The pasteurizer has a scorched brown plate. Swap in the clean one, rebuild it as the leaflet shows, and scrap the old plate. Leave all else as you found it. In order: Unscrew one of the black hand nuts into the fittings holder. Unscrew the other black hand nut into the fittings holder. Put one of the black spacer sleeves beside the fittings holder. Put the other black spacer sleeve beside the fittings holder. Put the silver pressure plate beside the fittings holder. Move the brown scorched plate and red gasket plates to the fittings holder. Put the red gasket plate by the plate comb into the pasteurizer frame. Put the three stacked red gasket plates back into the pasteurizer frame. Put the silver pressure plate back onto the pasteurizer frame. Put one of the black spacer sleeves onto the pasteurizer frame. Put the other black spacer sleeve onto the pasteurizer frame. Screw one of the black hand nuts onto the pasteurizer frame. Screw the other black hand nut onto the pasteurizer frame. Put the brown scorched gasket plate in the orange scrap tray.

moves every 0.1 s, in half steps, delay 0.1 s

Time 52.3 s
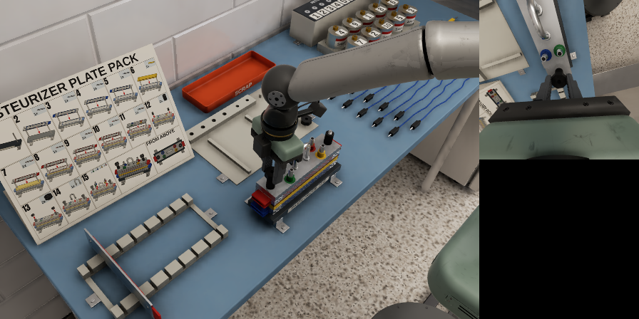C548 R523681405500600500561500421029e598581378

R500500500500388500500
R500500500500390500500
R500500500500390500500
R500500500500388500500
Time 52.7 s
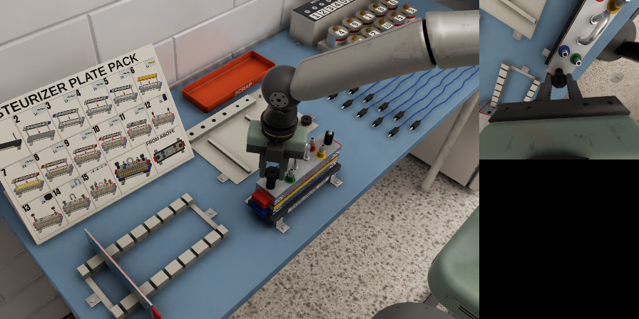C548 R523681405500600500600500495029e600580384

R500500500500390500500
R500500500500390500500
R500500500500390500500
R500500500500388500500
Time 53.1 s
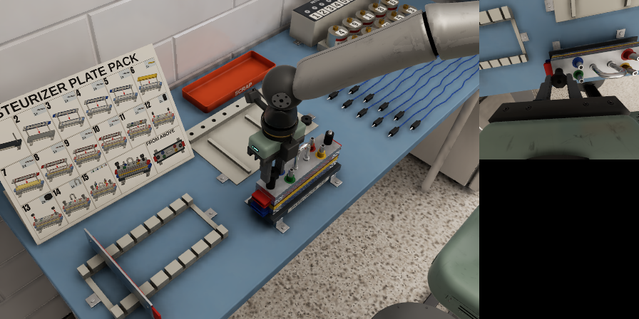C548 R523681405500600501569500572029e601579390

R500500500500388500500
R500500500500390500500
R500500500500390500500
R500500500500390500500
